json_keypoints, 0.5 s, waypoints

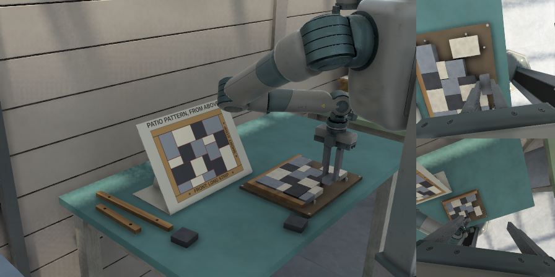R 498 -160 1358, 0 0 -100, 0 -100 0, 128. L 330 -17 949, 0 0 -100, -89 -45 0, 27. Base. Camera -786 847 1628, 87 -32 -38, -35 -94 1
{"right": {"points": [498.6, -159.8, 1478.1, 498.3, -85.8, 1358.1, 498.3, -233.8, 1358.1]}, "left": {"points": [330.0, -16.3, 1069.0, 309.3, -27.5, 948.9, 351.6, -6.1, 949.0]}, "base": [0.0, 0.0, 0.000]}

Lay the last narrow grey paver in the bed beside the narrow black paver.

{"right": {"points": [499.1, -157.8, 1478.1, 499.0, -83.9, 1358.1, 499.0, -231.9, 1358.2]}, "left": {"points": [331.0, -18.2, 1064.9, 322.5, -24.0, 945.0, 340.7, -14.8, 945.0]}, "base": [-0.1, -0.1, 0.000]}
